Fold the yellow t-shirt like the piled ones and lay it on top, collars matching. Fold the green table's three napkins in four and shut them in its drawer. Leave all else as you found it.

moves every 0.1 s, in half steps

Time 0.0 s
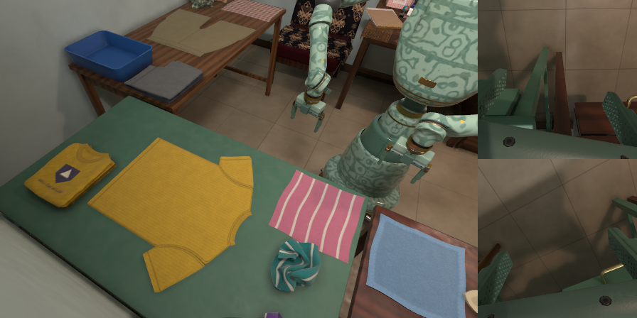C550 R575683461500600500573500432110e582580514 L646675393500600501574501433110e713595384

hold
E490508
E465526
E433550
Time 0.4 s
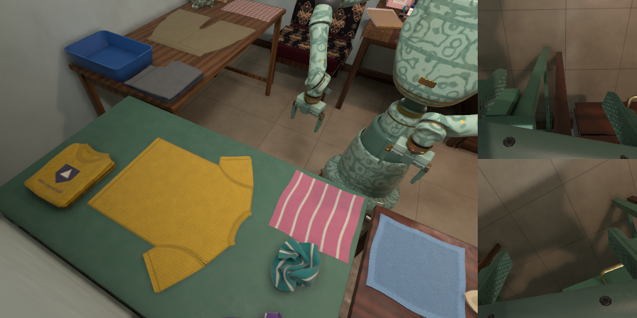C550 R575683461500600500573500432110e582580514 L646675393500600501574501433110e713595384

E408569
E402574
E418562
hold
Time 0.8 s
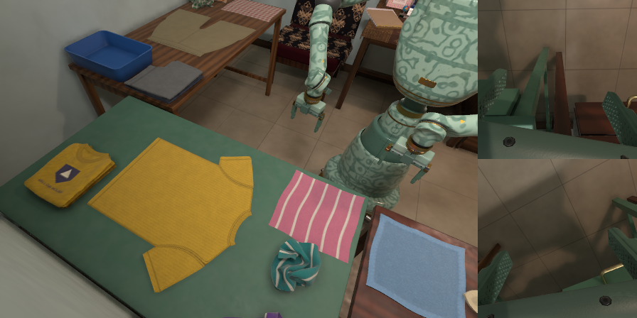C550 R575683461500600500573500432110e582580514 L646675393500600501574501433110e713595384

hold
hold
hold
hold
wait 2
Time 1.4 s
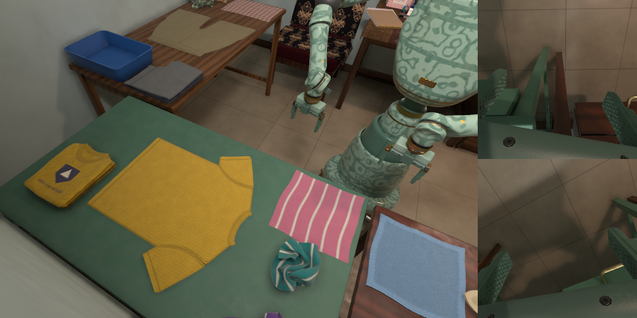C550 R575683461500600500573500432110e582580514 L646675393500600501574501433110e713595384

R504482501500516500500 L509484498500516500500
R506464501500532500496 L516470493498532500496
R506454501500538502500 L521462490498538500500
R508458502500538502494 L520464492500538500496
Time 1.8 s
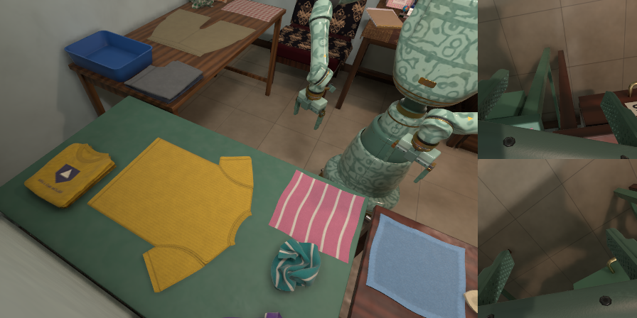C550 R576677461500600500560500420106e581576517 L648670391500600500560500420106e716592381

R505460503500540500500 L520466494500538498500
R505462503500540498500 L520466492500540498500
R505460503500538500500 L518466492500540500500
R508462502500538500497 L518468492500538500496
